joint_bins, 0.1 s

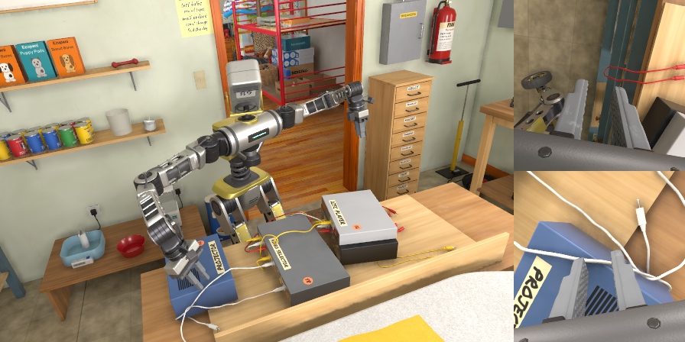R joints 72 81 -71 67 -73 80 -36, 439 -548 143, 26 28 -93, 36 -91 -17, 25. L joints 83 87 -56 118 -85 107 -86, 344 402 272, 16 5 -99, 88 -46 12, 24. Torso joints 397. Base. Camera 1168 -865 897, -70 55 -47, 66 75 -10

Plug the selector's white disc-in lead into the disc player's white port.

127 129 128 128 129 128 128 57 128 129 128 128 128 128 128 57 128 128 128 129
